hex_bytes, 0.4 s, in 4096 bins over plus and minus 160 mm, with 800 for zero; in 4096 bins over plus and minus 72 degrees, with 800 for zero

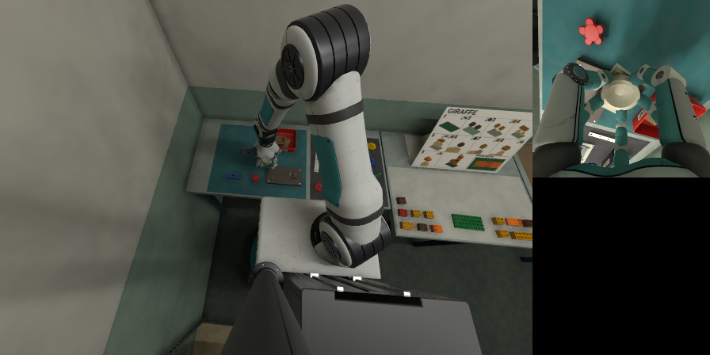R 1 816 420, 0 100 0, 57 0 82, 47, tips 0 -32 146, 29 -9 146, 18 25 146, -19 26 146, -32 -10 146. Base. Camera 1689, 0 93 37, 100 0 0

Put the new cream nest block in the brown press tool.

4D37A591D7F88056DCCB08008008007F47E980380180C80B800800800800800800800800800
